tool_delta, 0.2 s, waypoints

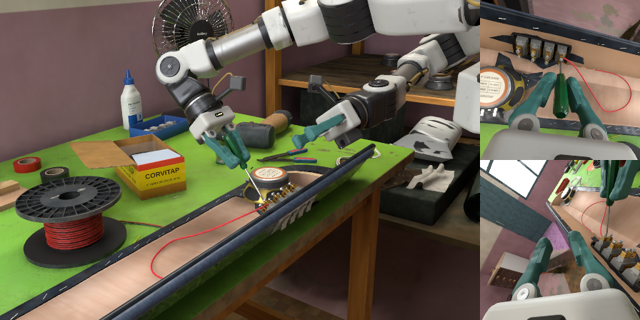R 103 254 785, -76 13 -63, -46 58 67, 22. L -14 297 810, 54 71 -45, -65 1 -76, 11. Camera 423, -1 35 94, 100 3 0

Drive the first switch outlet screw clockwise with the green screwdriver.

R500500500 L500500501500500561489
